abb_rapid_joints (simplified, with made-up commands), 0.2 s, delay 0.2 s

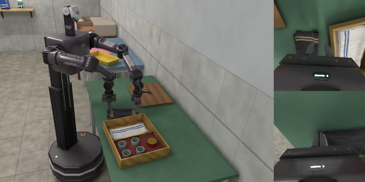R joints 92 -5 -128 94 -52 -2 -112, 358 42 17, 1 0 -100, 87 50 1, 2. L joints 86 0 -111 43 -72 12 -13, 600 51 86, -1 0 -100, 52 -85 0, 34. Torso joints 782. Base. Camera 1232 -1249 1027, -39 79 -48, 89 46 5
T_ROB_R: MoveAbsJ [91.7,-5.0,-127.9,94.1,-51.9,-1.5,-111.7], v10, fine, tool0;
T_ROB_R: g_MoveTo 1.9;
T_ROB_L: MoveAbsJ [85.6,0.2,-111.0,43.5,-72.1,12.0,-12.7], v10, fine, tool0;
T_ROB_L: g_MoveTo 33.7;
Set_torso [781.9];
Set_base [0.0,0.0,0.0];

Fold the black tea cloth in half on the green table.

T_ROB_R: MoveAbsJ [96.3,0.1,-127.1,97.6,-52.5,1.1,-113.9], v150, fine, tool0;
T_ROB_R: g_MoveTo 0.0;
Set_base [0.0,-0.1,0.0];
